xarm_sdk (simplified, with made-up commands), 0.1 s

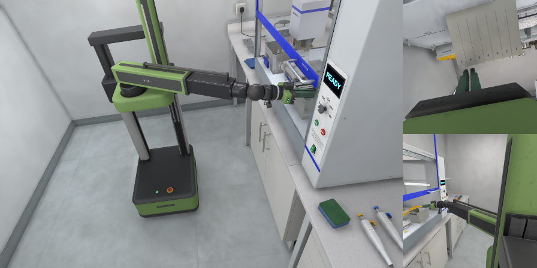R 417 869 133, 0 98 -18, -100 0 0, 6. Camera 1292 384 768, -74 -2 -67, 8 99 -12
arm.set_servo_cartesian([416.6, 868.7, 133.3, 179.4, 79.7, -90.6])
arm.set_gripper_position(49)

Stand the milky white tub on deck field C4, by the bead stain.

arm.set_servo_cartesian([416.9, 883.7, 125.6, 178.3, 77.7, -91.7])
arm.set_gripper_position(63)
